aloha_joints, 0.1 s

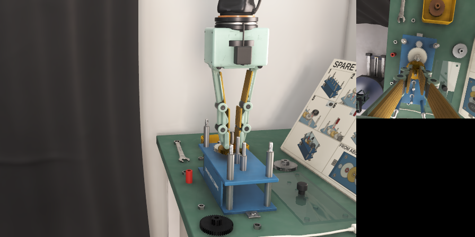R joints 46 48 91 0 41 -45, 628 -610 117, 0 0 -100, -2 -100 0, 18. Torso joints 202. Base. Camera -143 -348 370, 95 -17 -25, -18 -98 0
[0.795, 0.838, 1.590, 0.000, 0.715, -0.778, 0.10, 0.202, 0.000, 0.000, 0.000]

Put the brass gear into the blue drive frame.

[0.795, 0.839, 1.591, 0.000, 0.714, -0.778, 0.17, 0.202, 0.000, 0.000, 0.000]
